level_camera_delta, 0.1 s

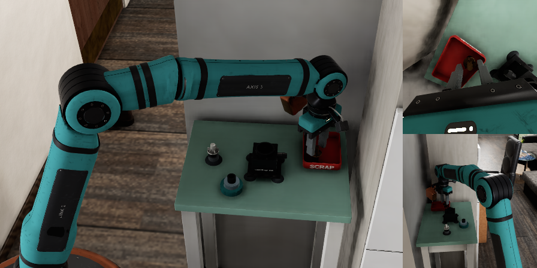R 247 1009 1069, -1 100 0, -77 0 -64, 34. Camera 1065, -4 66 75, 100 6 0

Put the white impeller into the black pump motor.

R500491500500500500501
